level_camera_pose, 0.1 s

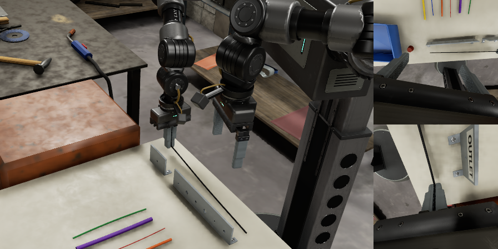R 17 852 1165, 2 100 -3, -83 0 -55, 3. L 136 613 844, 0 100 0, -29 0 96, 110. Camera 1747, 4 56 83, 100 -8 0
R504713541502600497417500445003 L534653461500600500471500596110

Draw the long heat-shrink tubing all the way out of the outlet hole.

R504717541500600500417500445000
